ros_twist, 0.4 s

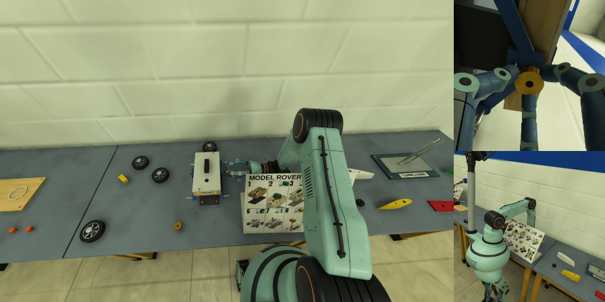R 425 162 128, -1 100 -1, 30 1 95, 26, tips 0 -21 146, 19 11 146, -19 10 146. Base. Camera 43 205 767, 62 -4 -78, -7 -100 0

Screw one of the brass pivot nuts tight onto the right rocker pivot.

twist: {linear: {x: 0.001, y: 0.020, z: 0.002}, angular: {x: 0.00, y: 0.00, z: 0.00}}
gripper: {position: 0.011}
thumb: {thumb_x: 0.000, thumb_y: 0.000, thumb_z: 0.000}
index: {index_x: 0.000, index_y: 0.000, index_z: 0.000}
middle: {middle_x: 0.000, middle_y: 0.000, middle_z: 0.000}
cmd_vel: {linear: {x: 0.000, y: 0.000}, angular: {z: 0.000}}
